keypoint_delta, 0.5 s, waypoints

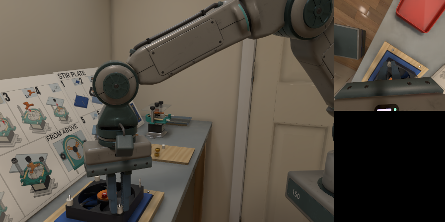R -82 278 446, 1 100 1, -93 1 -38, 11. Base. Camera 341, 0 22 98, 100 -2 0

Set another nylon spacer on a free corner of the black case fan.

R500505501510500502491500494 B500500500
